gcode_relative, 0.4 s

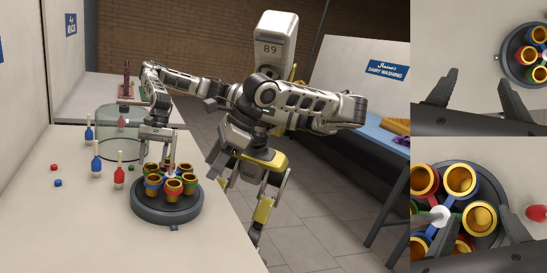R 460 -230 133, 37 21 -91, 49 -87 0, 60. L 578 28 277, 17 -30 -94, -87 -50 0, 60. Base. Camera 1072 220 571, -84 -38 -39, -46 87 16

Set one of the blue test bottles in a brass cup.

T1 G91 G1 X3.8 Y-56.2 Z32.6 A-3.0 B5.9 C-8.5 S59.7
